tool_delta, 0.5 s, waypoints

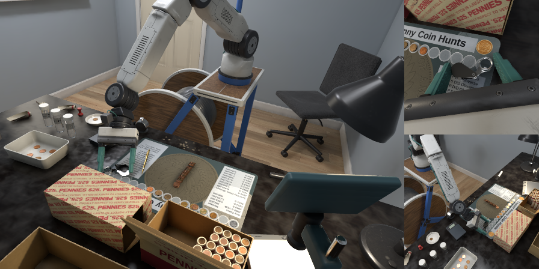R -208 515 561, 5 69 -72, -100 0 -7, 77. Camera 538, 5 55 83, 100 -10 0

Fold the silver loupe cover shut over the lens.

R498499498500500500461
